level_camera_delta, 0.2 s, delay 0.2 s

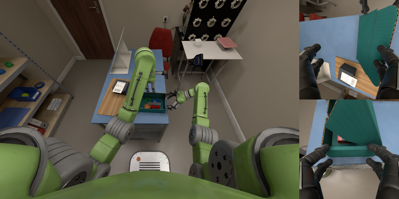R 141 666 404, -72 69 5, 6 -1 100, 79, tips 19 -48 147, 18 47 147, -18 47 146, -18 -48 147. L 11 473 448, 12 90 42, -5 43 -90, 119, tips 19 67 147, 18 -68 147, -18 -68 146, -18 66 147. Base. Head 0 57. Camera 1577, 0 84 54, 100 0 0

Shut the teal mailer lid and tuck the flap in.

R499510498499500498505t497500501i500504501m500500500r500500500 L500507492497501499501t499501500i500500500m500500500r500504499 B500500500
